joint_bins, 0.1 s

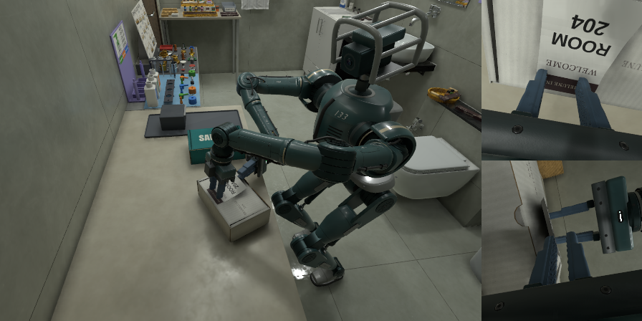R joints 95 14 -119 119 -19 -72 -152, 468 96 902, 81 59 0, 0 0 100, 13. L joints 114 24 -115 79 -75 77 -111, 564 140 889, 17 6 -98, -32 95 0, 36. Torso joints 247. Base. Camera 643 739 1525, -20 -74 -65, -97 24 2

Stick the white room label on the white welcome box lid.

131 131 129 133 136 130 125 31 128 128 128 128 128 128 128 83 128 128 128 128
